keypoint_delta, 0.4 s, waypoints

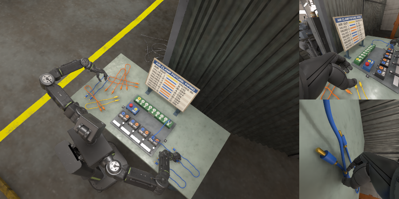R 396 1650 209, 36 81 -47, 79 0 61, 11, tips 12 23 104, 13 55 105, 6 37 62, -8 33 55, -18 33 50. L -243 1370 790, 22 82 -53, -92 0 -38, 24, tips 13 -21 104, 18 -58 105, 3 -58 105, -10 -58 102, -23 -60 92. Base. Camera 1652, 9 90 42, 100 -10 0

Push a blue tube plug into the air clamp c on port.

R499500500505500503497500498t501503500i501496500m500500500l500500500 L499500501505501501497501498t500500500i500499500m500500500r500498500l500500500
